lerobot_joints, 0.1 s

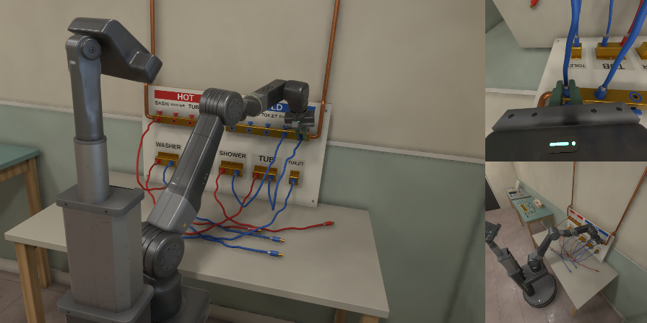R joints 20 45 34 3 70 -23, 741 -309 1141, 49 -13 -86, 0 99 -15, 12. Torso joints 397. Base. Camera -700 -381 1531, 92 19 -34, 23 -97 6
{"j1.pos": 20.2, "j2.pos": 44.9, "j3.pos": 34.1, "j4.pos": 2.8, "j5.pos": 70.3, "j6.pos": -22.7, "grip.pos": 11, "t1.pos": 396.7, "forward.pos": 0.0, "left.pos": 0.0, "turn_left.pos": 0.0}

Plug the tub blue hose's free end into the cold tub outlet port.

{"j1.pos": 20.0, "j2.pos": 46.1, "j3.pos": 32.4, "j4.pos": 3.1, "j5.pos": 70.4, "j6.pos": -22.7, "grip.pos": 12, "t1.pos": 396.7, "forward.pos": 0.2, "left.pos": -0.1, "turn_left.pos": 0.0}
